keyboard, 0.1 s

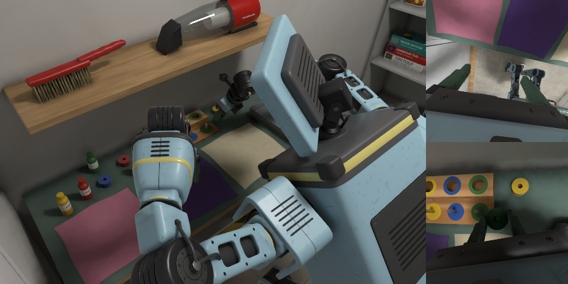R 23 813 1067, -40 86 32, 63 0 78, 43. L -98 650 551, 0 100 0, 79 0 62, 110. Base. Camera 881, 0 67 74, 100 1 0

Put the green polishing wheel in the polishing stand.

R> a13 s6 q1 x4
